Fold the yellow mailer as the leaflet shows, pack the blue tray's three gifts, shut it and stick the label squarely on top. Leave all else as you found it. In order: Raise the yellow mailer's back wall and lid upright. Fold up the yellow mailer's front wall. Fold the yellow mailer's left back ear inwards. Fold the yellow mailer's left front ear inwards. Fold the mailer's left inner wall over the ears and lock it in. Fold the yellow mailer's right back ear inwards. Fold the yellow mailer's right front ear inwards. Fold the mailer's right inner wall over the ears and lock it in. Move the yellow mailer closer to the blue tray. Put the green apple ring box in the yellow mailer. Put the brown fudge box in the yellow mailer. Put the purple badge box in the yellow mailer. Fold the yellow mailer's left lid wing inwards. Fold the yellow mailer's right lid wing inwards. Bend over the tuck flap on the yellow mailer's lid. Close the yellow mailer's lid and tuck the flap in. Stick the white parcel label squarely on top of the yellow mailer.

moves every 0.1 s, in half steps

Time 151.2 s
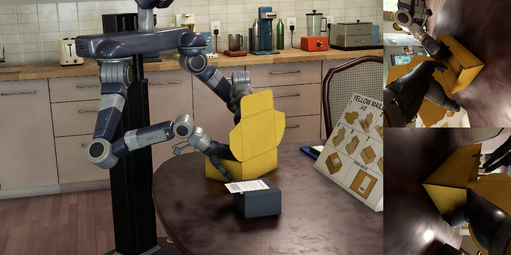C514 R531651673543574449566513574005t512536623i521556624m504556624r488556621l472557609e421630685 L557626723556574463566486574096t515512623i524395624m507394625r490460568l479461563e552619826

Li500499500m500499500
Lr500500499l500500498
L503496503499496502500t500490501i500510501m500505500l500500497
L518488516497482503500t500483501i500512501m500512500
L531478528494470505500t500485501i500513500m500512500
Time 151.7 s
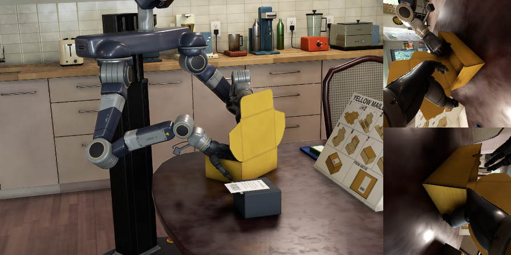C514 R531651673543574449566513574005t512536623i521556624m504556624r488556621l472557609e421630685 L560625725558574467560489579081t515499624i524405625m507402625r490460566l479461560e551620827

L538474534492464506500t500494500i500511500m500512500
L538476534492462506500t500495500i500506500m500505500
L538476534494462507500i500504500m500505500e493502510
L538474534494464507500t500496500m500501500
L540474535494464507500t500490500i500505500m500504500r500500498l500499498
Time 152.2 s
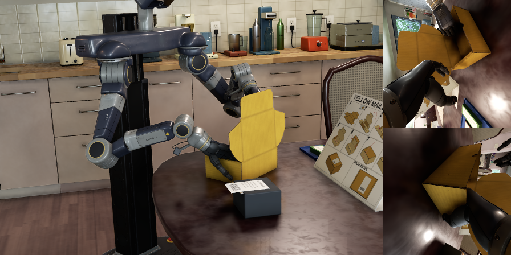C514 R531651673543574449566513574005t512536623i521556624m504556624r488556621l472557609e421629685 L571618735562576483529498596064t515492624i524414625m506411625r490460566l479461560e548621830

L538474534494462507500t500498500i500502500m500501500r499500500l500500499
L539476532494462507500t500503500i500499500m500502500r500500501
L540476528492464506500t500505500r500500501l500500501
L541480522492464506500
L544486515494462507500
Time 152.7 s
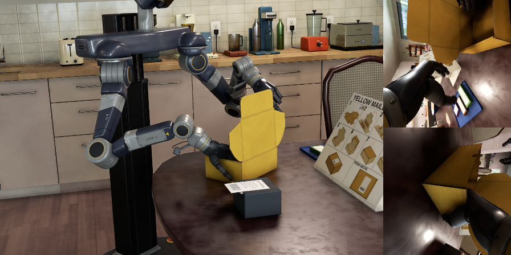C514 R531651673543574449566513574005t512536623i521556624m504556624r488556621l472557609e421629685 L582612743560580499494505600063t515492624i524414625m506414625r490460566l478461560e549621828

L547490503494462507500
L550494494494464505500
L551500488494464505500
L553502484492464506500e528484467
L553502484492464506500e528482467
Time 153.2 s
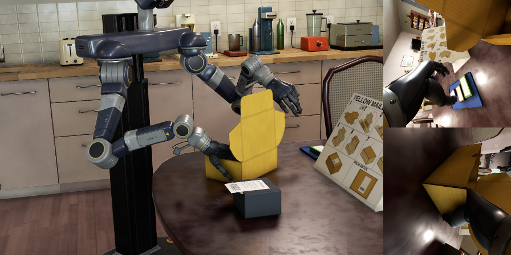C514 R531651673543574449566513574005t512536623i521556624m504556624r488556621l472557609e421630685 L596612741552584514459510591063t515492624i524414625m506414625r490460566l478461560e556617820

L553500484492464506500
L553500484492462506500
L553502484494462505500
L548504485494464505500
L543508488494464507500
